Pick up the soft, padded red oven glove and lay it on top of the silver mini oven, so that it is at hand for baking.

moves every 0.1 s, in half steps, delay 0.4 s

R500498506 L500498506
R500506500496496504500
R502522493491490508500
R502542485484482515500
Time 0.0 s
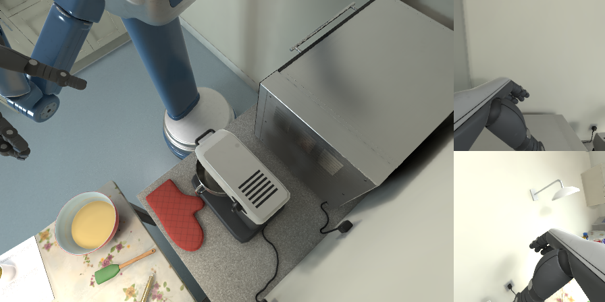C567 R415598314579550464470480407136t521485675i530648677m506649678r482650673l460647646e328676377 L609601403470568433424526560136t521515675i530352677m506351678r482350673l460353646e577666510

R502556479479476519500
R505570473475472523500
R507580469469468526500
R508586468466466528500e500542565 L500498503
R508588468466468528500e495530556
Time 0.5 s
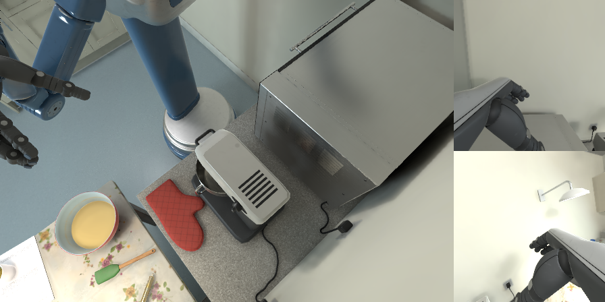C567 R416605312578554467481471406136t521484675i530648677m506649678r482650673l460647646e329681381 L609601403470568433424526560136t521515675i530352677m506351678r482350673l460353646e577665510

R510588469466468526500 L498498504
R511590468466468526500
R513590467465468527500
R514592468463470528500
R513592469463470528500
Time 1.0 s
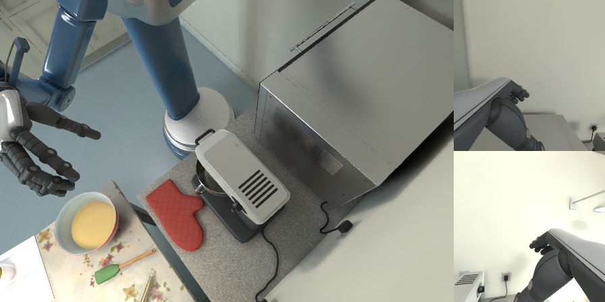C567 R418627303571566474519446418136t521484675i530648677m506649678r482650673l460647646e329692397 L609601403470568433424526560136t521515675i530352677m506351678r482350673l460353646e577665510

R514592471465468527500
R515594469465468527500
R515594469465470527500
R517596471463470528500
R517596471463468528500
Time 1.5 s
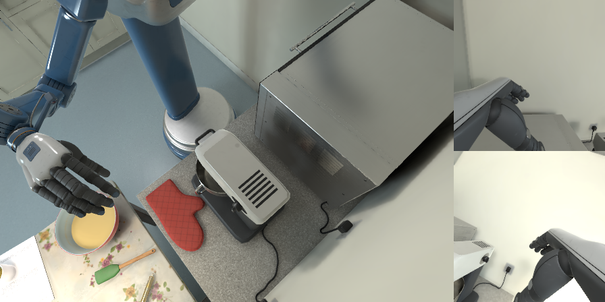C567 R422655293560574471559434453136t521484675i530648677m506649678r482650673l460647646e329695402 L609601403470568433424526560136t521515675i530352677m506351678r482350673l460353646e577665510

R517596471465468530500
R517598474466468528500
R518598478466468528500
R521596478466468528500
R522596480466468531500
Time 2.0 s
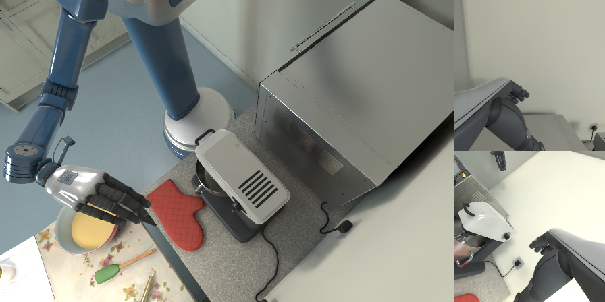C567 R425679285552577463580441491136t521484675i530648677m506649678r482650673l460647646e332696399 L609601403470568433424526560136t521515675i530352677m506351678r482350673l460353646e577665510

R525598483466466531500
R527596488469468528500
R530596491472470526500
R528586496478476520500
R526572498484484515500
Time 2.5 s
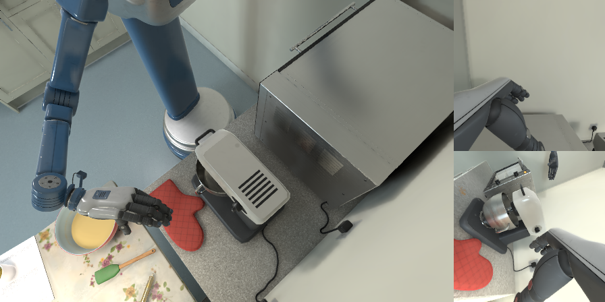C567 R431705278544577454589468532136t521484675i530648677m506649678r482650673l460647646e336694391 L609601403470568433424526560136t521515675i530352677m506351678r482350673l460353646e577665510

R521556502491492508500
R515542505496496504500
R510524505
R504508504
R501500504500500500500
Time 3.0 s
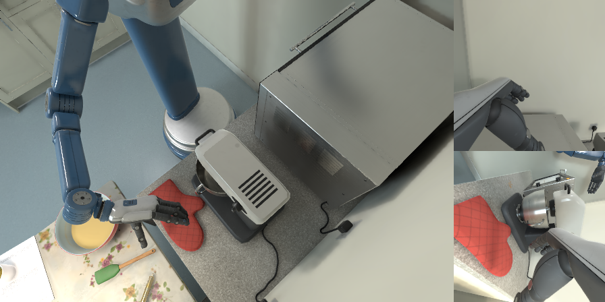C567 R438729275541574447583493555136t521484675i530648677m506649678r482650673l460647646e341693385 L609601403470568433424526560136t521515675i530352677m506351678r482350673l460353646e577665510

hold
hold
hold
hold
R498492504
hold
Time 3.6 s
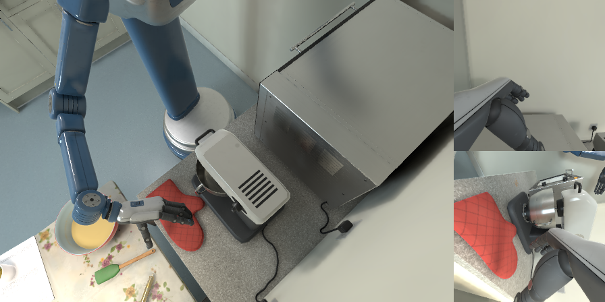C567 R440734275541574447582495557136t521484675i530648677m506649678r482650673l460647646e343695385 L609601403470568433424526560136t521515675i530352677m506351678r482350673l460353646e577666510

R498494504
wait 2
R511510509
R522526515
R532542520
R535550520
R528556515
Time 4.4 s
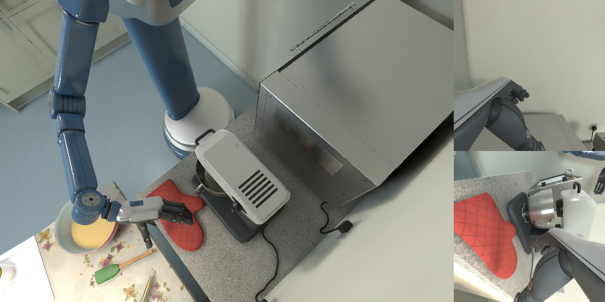C567 R439733275541574447582495557136t521484675i530648677m506649678r482650673l460647646e343695385 L609601403470568433424526560136t521515675i530352677m506351678r482350673l460353646e577665510

R517556509t500502501i500499501m500498500r500498500l500499501
R507550505m500499500r500497500l500498501
R503540503t500505502i500497501m500498500r500494500l500496502
R501528501i500498501m500497500r500498500l500499500
R501516501i500497500m500495500r500497500l500499501
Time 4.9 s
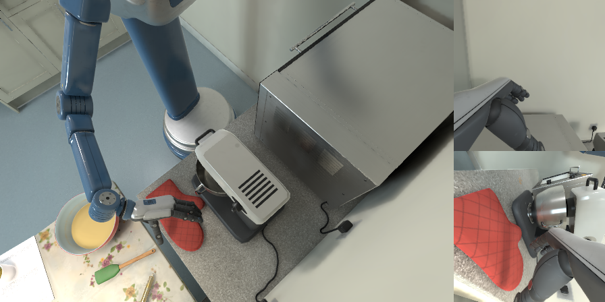C567 R447745278541574447582495556136t521484675i530648677m506649678r482650673l460647646e348700387 L609601403470568433424526560136t521515675i530352677m506351678r482350673l460353646e577665510

R501506501t500503501i499500500m500500501l500499501
R500498503t500507502i500498501m500499501
Rt500499500i500499500m500501500l500501499
Rt500499500i500497501m500498500r500496500l500499500
Rt500502500i500497500m500498499l500497501
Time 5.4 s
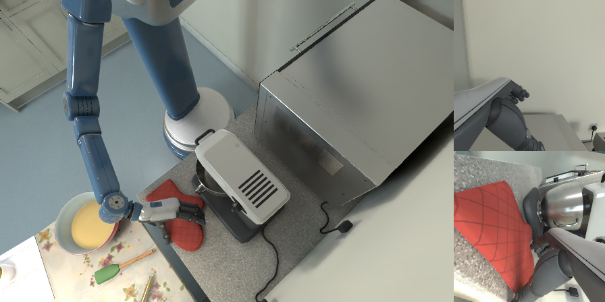C567 R448755279541574447582494557134t522490676i530644678m506645678r482645673l460644647e351703388 L609601403470568433424526560136t521515675i530352677m506351678r482350673l460353646e577665510

Rt500507502i500496501m500497500
Rt500499499i500500499m500499500r500499500l499498501
Rt500499499i500499499m500497500r500496500l499497501
Rt500502499i500495499m500493500r500492500l500495502
Rt500508499i500492499m500490499r500490500l500494502
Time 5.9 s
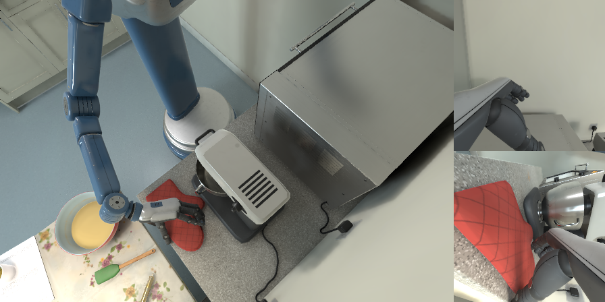C567 R448756279541574447582495557126t521494678i529640679m506643678r482640673l461636651e351703388 L609601403470568433424526560136t521515675i530352677m506351678r482350673l460353646e577665510

Rt500510500i500490500m500489500r500489500
Rt500510500i500490500m500490500r500495500
Rt500510500i500494500m500495500r500495500
Rt500504500i500495500m500495500
Rt500501500i500498500m500499500r500496500l499503499
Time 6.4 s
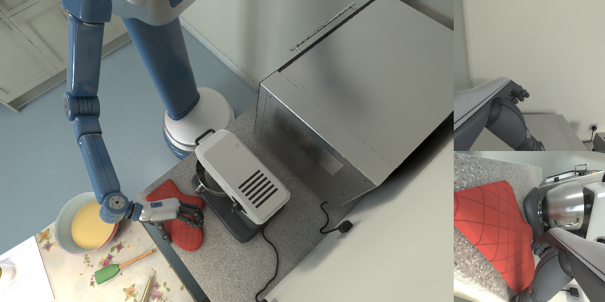C567 R448756278541574447582495557116t521498677i529634678m506636678r483632673l462627655e351703388 L609601403470568433424526560136t521515675i530352677m506351678r482350673l460353646e577665510

Rt500504500i500495500m500498500r500497500l499502499
Rt501510501i500493501m500498500l499502499
Rt501512501i500492501m500497500
Rt501511501i500492501m500497500r500498500l499503498
Ri500493500l499504498
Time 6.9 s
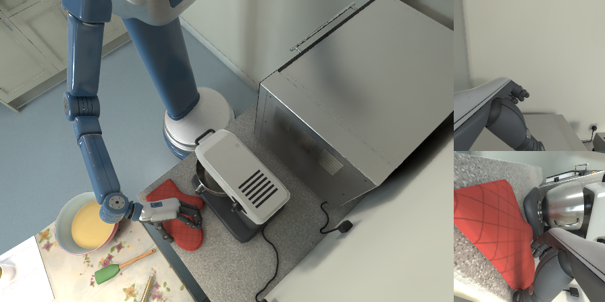C567 R448756278541574447582495557103t521503677i530629678m506625678r483623673l462622656e351703388 L609601403470568433424526560136t521515675i530352677m506351678r482350673l460353646e577665510

Rt500508500m500498500l499504498
Ri500494500r500499500l498504498
Rt501508500i500493500m500498500r500498500l498503498
R500488503t501508500m500498500r500497500l498503498
R500478503i500493500m500497500l499503497
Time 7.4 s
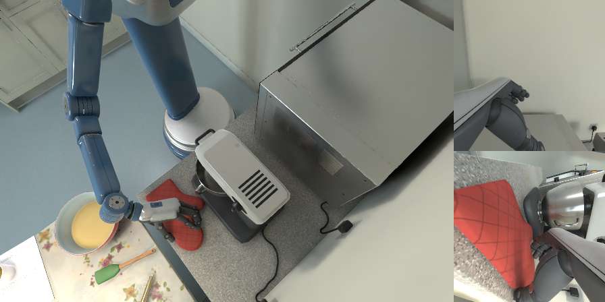C567 R448756278541574447582495557091t521511677i530625678m506621678r483620673l463618657e351703388 L609601403470568433424526560136t521515675i530352677m506351678r482350673l460353646e577665510

R499464501t501506500l499503497
R499454501t500504500r500498500
R499442496t500503500i499495500l500500499
R500432492t500502500
R501420483t500501500i500496500
R500412476m499500500e493464454
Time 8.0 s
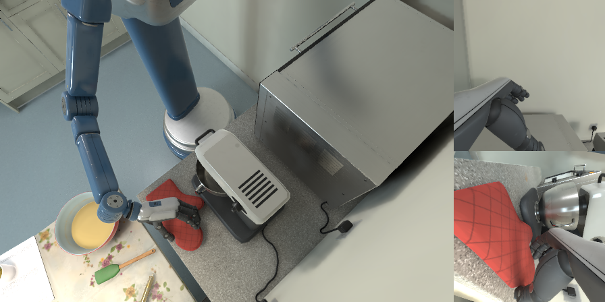C567 R448751278541574447582495557088t521512677i530623678m506619678r483617673l461618655e350702388 L609601403470568433424526560136t521515675i530352677m506351678r482350673l460353646e577665510

R500410473t500502500i500497500
R500416473
R499426479t500505500i499496500m501499500
R499434482t501508500i499494500
R501444486t501509500
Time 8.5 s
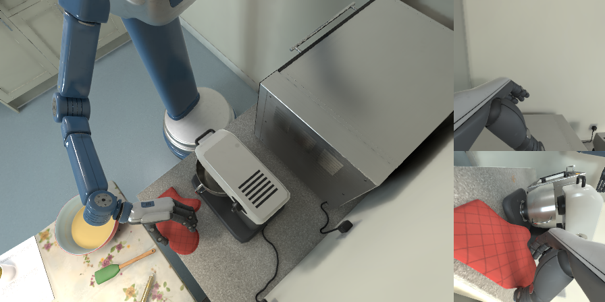C567 R448730273541574447582495556092t521509677i530623678m505619678r483616673l461618655e346694380 L609601403470568433424526560136t521515675i530352677m506351678r482350673l460353646e577665510

R499454490i500494500
R499474496t500505500i500495500m500499500
Rt500503500i500496500
R500496503
Rt500502500
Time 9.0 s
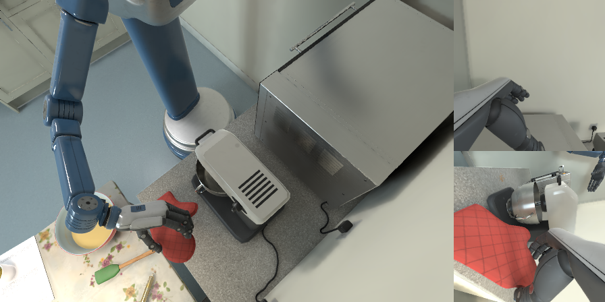C567 R448715268541574447582495556090t521511677i530623678m506619678r483616673l461618655e346688373 L609601403470568433424526560136t521515675i530352677m506351678r482350673l460353646e577666510

Ri500497500
hold
Rt500503500m499500500
hold
hold
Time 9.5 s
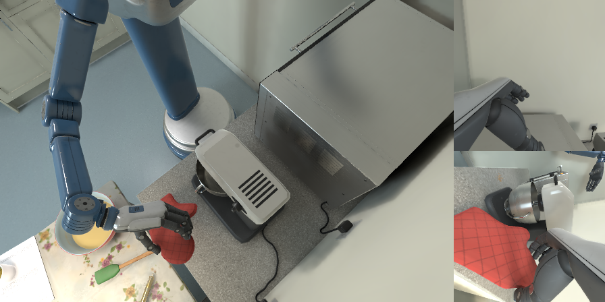C567 R448713267541574447582495556092t521508677i530624678m506619678r483616673l461618655e346687372 L609601403470568433424526560136t521515675i530352677m506351678r482350673l460353646e577666510

R503474503500498500500m501500500
R510446502500496500500
R515416502500494500500
R520402504501494501500
R523384501500492500500
R524374502500492500500
R527368505500492500500
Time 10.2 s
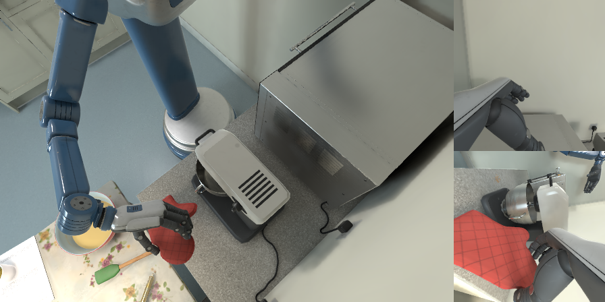C567 R450704267542574448581495558093t521508676i530624678m506620678r483616673l461618655e346684368 L609601403470568433424526560136t521515675i530352677m506351678r482350673l460353646e577665510

R528368507500492500500
R532370508501492499500
R532372511501494499500
R535374514500494500500
R539380519500494500500
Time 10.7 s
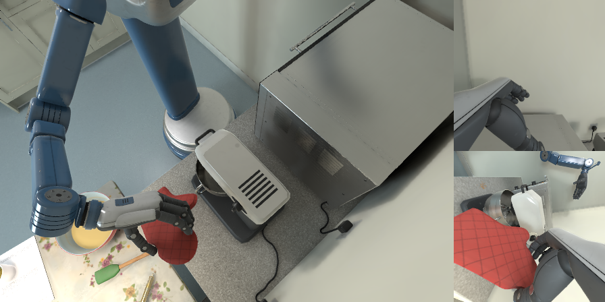C567 R457673267545575451577495564093t521508676i530624678m506620678r483616673l461618655e349669355 L609601403470568433424526560136t521515675i530352677m506351678r482350673l460353646e577666510

R540390523499494499500e523428457
R540402526e521434464
R540406529500496497500
R548410535500496497500
R556412538e576484468
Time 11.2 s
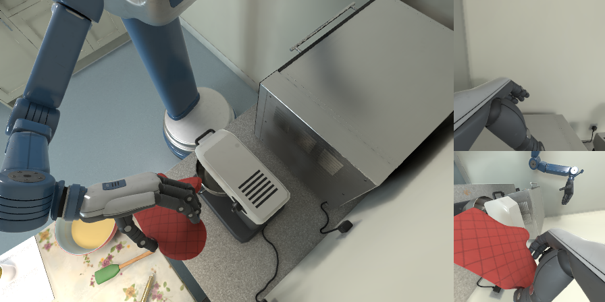C567 R467642270546575454574496567093t521508676i530624678m506620678r483616673l461618655e354650343 L609601403470568433424526560136t521515675i530352677m506351678r482350673l460353646e577666510

R569414548e590492468
R581416556500498497500
R589426565
R593436572
R597448576499502496500
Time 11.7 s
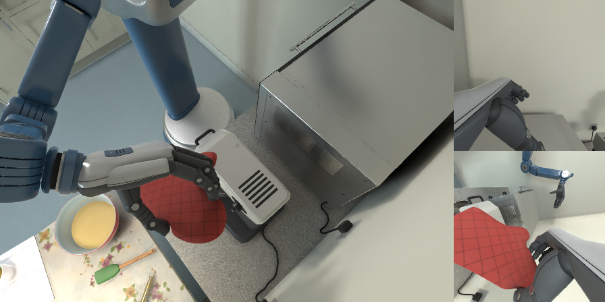C567 R478621277547575454573496569093t521508676i530624678m506620678r483616673l461618655e363642336 L608600403470568433424526560136t521515675i530352677m506351678r482350673l460353646e577665510

R600458579499504496500t501503500
R601470581500504497500
R604478581500504497500
R606486582499504496500
R606492582499504496500
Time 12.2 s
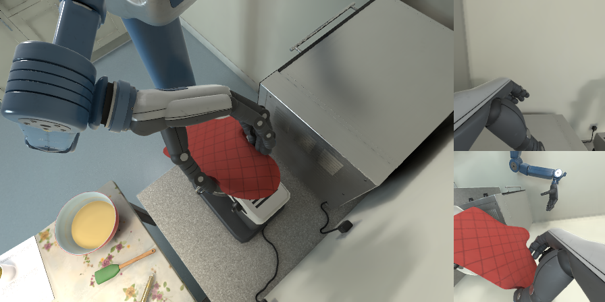C567 R503605293547575454573496568093t521508676i530624678m506620678r483616673l461618655e386637330 L609601403470568433424526560136t521515675i530352677m506351678r482350673l460353646e577665510

R604496584
R604498584502504496500t500505500
R604502586502504496500
R604506586499504496500
R604508584497504497500
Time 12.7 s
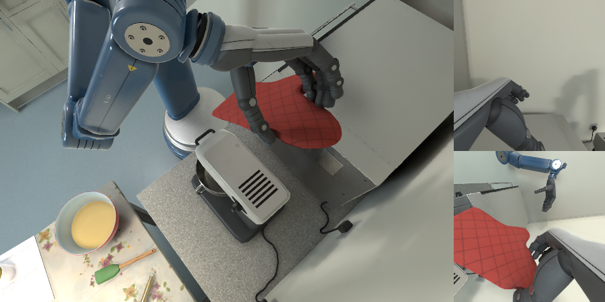C567 R533600315545575451577496564094t521507676i530624678m506620678r483616673l461618655e413634329 L609601403470568433424526560136t521515675i530352677m506351678r482350673l460353646e577665510

R604512584499504496500
R604518584497504494500
R601526581496504496500
R595546570496502496500
R588570557497502494500
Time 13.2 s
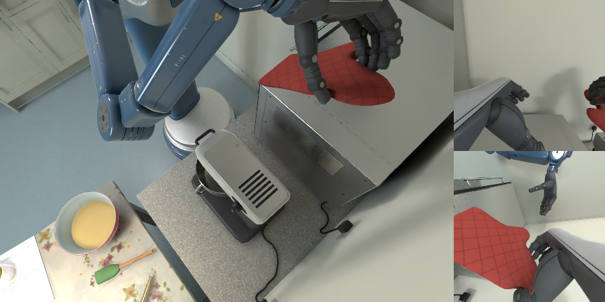C567 R558601333543574449580495560093t521507676i530624678m506620678r483616673l461618655e433633333 L609601403470568433424526560136t521515675i530352677m506351678r482350673l460353646e577665510

R565600530
R541618503499500496500
R521630481
R511632474
R505622473
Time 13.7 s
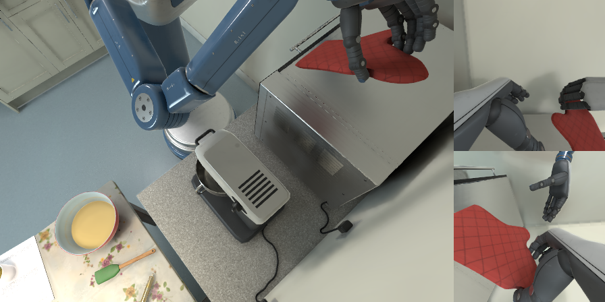C567 R585615351542572445582495557093t521507676i530624678m506620678r483616673l461618655e454639343 L609601404470568433424526560136t521515675i530352677m506351678r482350673l460353646e577665510

R505610476
R505586482
R505570487
R502548493
R499532496
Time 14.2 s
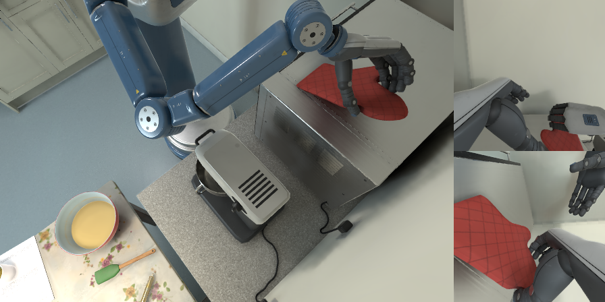C567 R589644346543571445582494557093t521507676i530624678m506620678r483616673l461618655e448653345 L609601403470568433424526560136t521515675i530352677m506351678r482350673l460353646e577665510

R497514497
hold
hold
hold
hold
